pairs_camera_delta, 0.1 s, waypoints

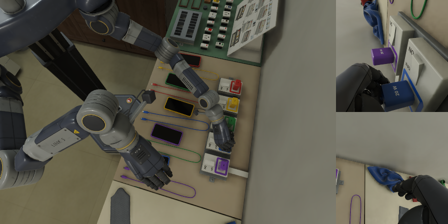R -39 139 529, 3 36 93, 69 67 -28, 96, tips 15 -12 123, 21 106 124, 4 106 125, -13 107 122, -28 104 102. L 287 140 851, 76 42 50, 28 -90 35, 35, tips 15 -12 124, 15 -82 126, 6 -44 73, -10 -40 66, -21 -39 60. Base. Camera 920, -4 -36 -93

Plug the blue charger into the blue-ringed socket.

R: position x=+0 y=+0 z=-1 rotation rx=-0.1 ry=+0.1 rz=+0.0 | L: position x=-22 y=-9 z=-4 rotation rx=+0.5 ry=+0.0 rz=+0.6 grip=+1 thumb thumb_x=+0 thumb_y=+1 thumb_z=+0 index index_x=+0 index_y=+0 index_z=+0 middle middle_x=+0 middle_y=+0 middle_z=+5 ring ring_x=+0 ring_y=+0 ring_z=+0 little little_x=+0 little_y=+0 little_z=+0 | base forward=+0 left=+0 turn_left=+0.0
